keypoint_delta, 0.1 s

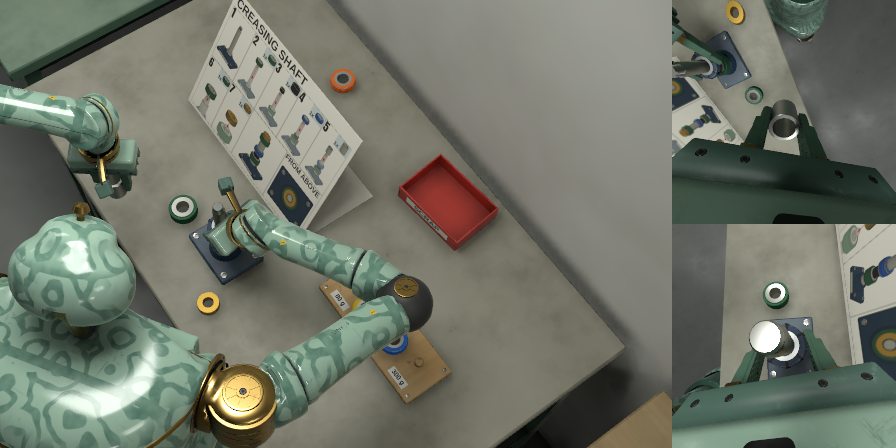R -189 1652 791, -40 81 42, 72 0 69, 54. L -368 1512 808, 0 100 1, -100 0 3, 35. Base. Camera 1760, 2 90 43, 100 -2 0

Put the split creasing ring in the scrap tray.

R500496500507500506493500492 L500500500535499498465499500 B500500500
